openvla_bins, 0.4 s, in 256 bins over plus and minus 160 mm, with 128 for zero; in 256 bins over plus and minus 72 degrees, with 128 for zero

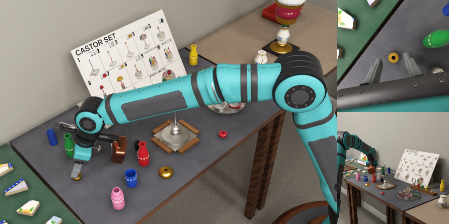R -289 171 1266, -35 72 59, -10 -66 75, 50. Camera 1009, -2 -75 -66

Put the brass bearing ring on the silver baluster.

128 134 133 128 128 128 116
